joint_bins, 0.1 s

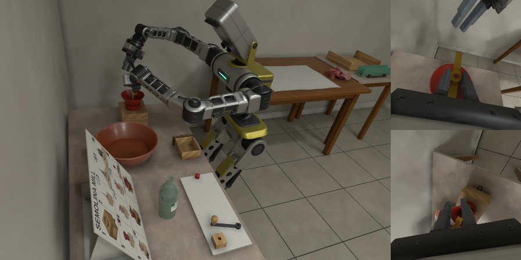R joints 102 71 -87 101 -84 72 -87, 508 -315 244, 46 25 -85, -75 -40 -52, 22. L joints 82 3 -72 65 -76 59 -37, 500 -179 219, -2 -78 -63, -100 3 0, 23. Torso joints 354. Base. Camera 751 1068 856, -37 -73 -57, -92 37 12

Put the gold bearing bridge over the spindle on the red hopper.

128 128 128 128 128 128 128 51 126 128 129 128 129 126 125 0 128 128 128 128
